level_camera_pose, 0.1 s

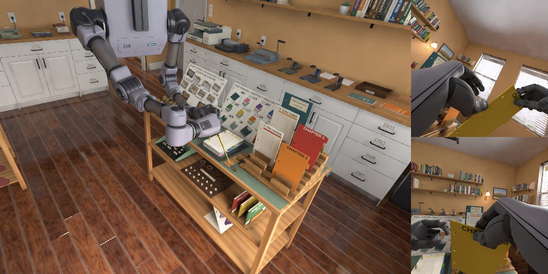R 80 517 854, 34 60 72, 79 -60 12, 0, tips 15 41 124, 21 53 125, 5 51 126, -12 43 56, -28 40 50. L 79 556 970, 35 3 -94, -79 55 -28, 21, tips 15 -30 125, 22 -65 125, 5 -65 126, -11 -40 66, -27 -38 59. Base. Camera 867, 5 56 82, 100 -8 0
R520629463534560572579440512000t500500500i500500500m500500500r500500500l500500500 L520639493535503406421555472021t500500500i500500500m500500500r500500500l500500500 B500500500

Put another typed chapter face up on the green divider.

Rt504525489i499486494m500490495r500499500l500499500 Ll500500499
